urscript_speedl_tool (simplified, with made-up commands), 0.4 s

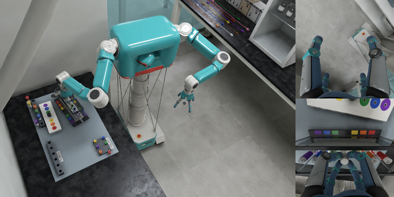R -402 1364 1012, 1 100 1, 10 -1 100, 19, tips 0 -16 123, 16 0 123, 0 16 123, -16 0 123. L 373 1331 1014, 0 100 0, -90 0 -44, 126, tips 0 73 123, 73 0 123, 0 -73 123, -73 0 123. Base. Camera 1483, 7 79 61, 100 -9 0

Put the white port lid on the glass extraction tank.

right: speedl(in_tool([0.001, 0.000, -0.007, 0.00, 0.00, 0.00]), a=5)
right: rq_move(213)
right: set_thumb([0.000, 0.004, 0.001])
right: set_index([0.007, 0.000, -0.001])
right: set_middle([0.000, 0.007, -0.001])
right: set_ring([0.000, 0.000, 0.000])
left: speedl(in_tool([0.000, 0.000, 0.000, 0.00, 0.00, 0.00]), a=5)
left: rq_move(0)
left: set_thumb([0.000, 0.000, 0.000])
left: set_index([0.000, 0.000, 0.000])
left: set_middle([0.000, 0.000, 0.000])
left: set_ring([0.000, 0.000, 0.000])
set_base([0.000, 0.000, 0.000])
